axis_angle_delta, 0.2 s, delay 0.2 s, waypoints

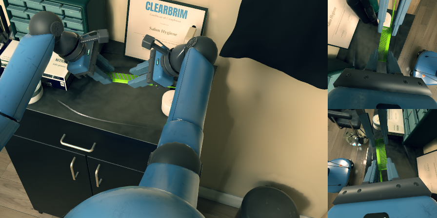R 692 -13 175, 4 73 -68, 95 19 26, 26. L 677 63 176, 33 -47 -82, -94 -21 -26, 26. Camera 14 -237 935, 61 12 -78, 28 -96 6

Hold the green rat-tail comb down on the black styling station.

right position: -0.1 -0.1 0.1; rotation: 0.30 -0.37 -0.88 0.2; gripper: 0.0
left position: 0.0 0.0 0.0; rotation: 0.30 0.28 -0.91 0.1; gripper: 5.0
